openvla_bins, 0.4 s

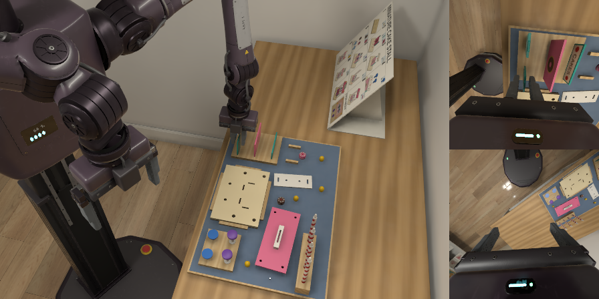R -163 80 716, 2 65 76, 70 -55 46, 110. L 44 -30 1387, 2 65 76, 97 17 -17, 20. Base. Camera 1114, -2 -65 -76

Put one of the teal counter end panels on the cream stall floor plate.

128 128 128 128 128 128 255 128 128 128 128 128 128 1 128 128 128
